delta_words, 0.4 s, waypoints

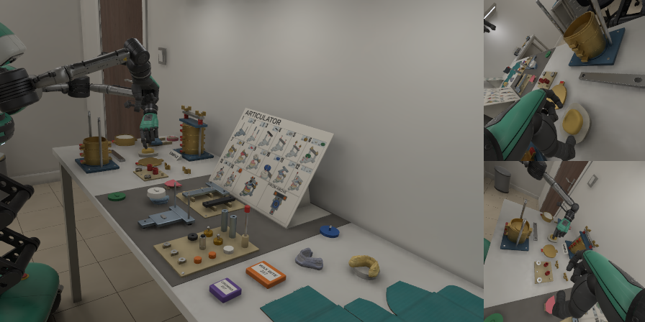R -314 250 1231, -1 100 1, -2 -1 100, 26, tips 17 18 107, 16 76 107, 6 44 74, -10 40 66, -22 39 59. L -380 470 1592, 11 99 0, -3 0 100, 40, tips 15 -9 116, 15 -84 116, 6 -44 74, -10 -40 66, -21 -39 59. Base. Camera 513, 2 31 95, 100 -6 0

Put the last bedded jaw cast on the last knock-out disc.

R open 1t500501500i500500500m500500500l500500499 L left 1 down 24 near 1 tipaway 0 open 1t499500500m500500500r500500500l500500500
